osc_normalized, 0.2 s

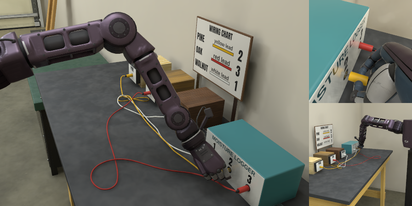R 78 -737 38, 27 -45 -85, -89 -44 -5, 3, tips 13 27 90, 15 46 92, 6 38 53, -9 36 47, -18 35 43. Base. Camera -574 -595 586, 88 6 -46, 8 -100 2

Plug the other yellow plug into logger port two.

[0.012, -0.020, -0.001, 0.000, 0.000, 0.000, 1.00, 0.000, 0.000, 0.000, 0.000, 0.000, 0.000, 0.000, 0.000, 0.000, 0.000, 0.000, 0.000, 0.000, 0.000, 0.000, 0.000, 0.000, 0.000]
